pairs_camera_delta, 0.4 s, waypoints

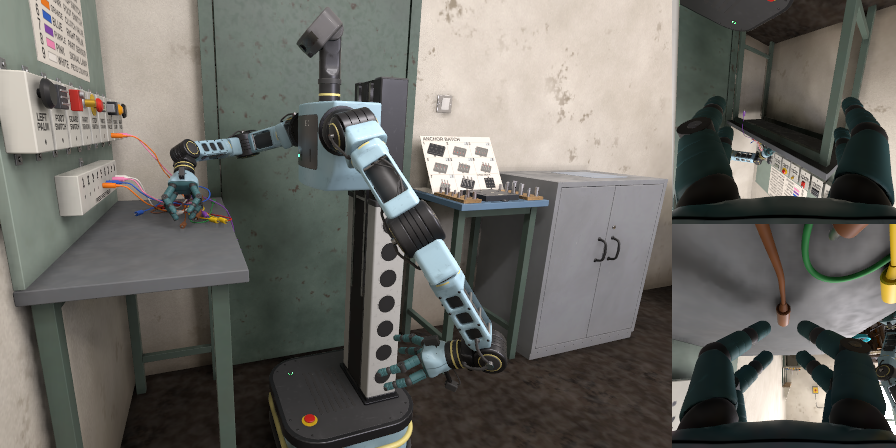R -437 -32 1093, 16 86 -48, 97 -4 25, 26, tips 19 -21 131, 19 21 131, -19 21 131, -19 -21 131. L 138 324 908, -84 26 48, -39 33 -86, 112, tips 19 66 131, 19 -66 131, -19 -66 131, -19 66 131. Base. Camera 1101, 2 -97 -24

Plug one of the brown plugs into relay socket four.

R: position x=+0 y=+20 z=+3 rotation rx=-3.8 ry=+0.4 rz=-0.9 grip=-1 thumb thumb_x=+0 thumb_y=+1 thumb_z=+0 middle middle_x=+0 middle_y=+0 middle_z=+0 ring ring_x=+0 ring_y=+0 ring_z=-1 | L: position x=+0 y=+0 z=+0 thumb thumb_x=+0 thumb_y=+0 thumb_z=+0 ring ring_x=+0 ring_y=+0 ring_z=+0 | base forward=+0 left=+0 turn_left=+0.0
